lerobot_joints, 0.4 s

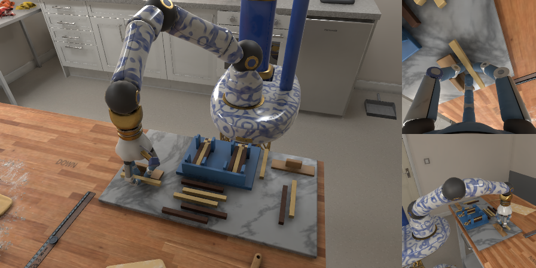R joints -119 -56 -116 87 -52 70 73, 542 -200 42, 1 0 -100, 49 -87 0, 17, tips 0 -17 146, 15 9 146, -14 8 146. Torso joints 562. Base. Camera 1013 133 625, -74 -24 -63, -29 96 -3
{"j1.pos": -119.1, "j2.pos": -55.6, "j3.pos": -115.8, "j4.pos": 87.4, "j5.pos": -52.1, "j6.pos": 70.3, "j7.pos": 72.7, "grip.pos": 12, "thumb_x.pos": 0.0, "thumb_y.pos": -16.5, "thumb_z.pos": 146.0, "index_x.pos": 15.0, "index_y.pos": 8.6, "index_z.pos": 146.4, "middle_x.pos": -13.9, "middle_y.pos": 7.9, "middle_z.pos": 145.8, "t1.pos": 562.3, "forward.pos": 0.0, "left.pos": 0.0, "turn_left.pos": 0.0}

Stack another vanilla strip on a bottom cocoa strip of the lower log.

{"j1.pos": -112.7, "j2.pos": -52.1, "j3.pos": -105.7, "j4.pos": 94.3, "j5.pos": -51.0, "j6.pos": 74.6, "j7.pos": 50.4, "grip.pos": 9, "thumb_x.pos": 0.0, "thumb_y.pos": -15.0, "thumb_z.pos": 145.3, "index_x.pos": 12.9, "index_y.pos": 7.4, "index_z.pos": 145.6, "middle_x.pos": -12.6, "middle_y.pos": 7.7, "middle_z.pos": 145.4, "t1.pos": 562.3, "forward.pos": -0.1, "left.pos": -0.1, "turn_left.pos": 0.0}
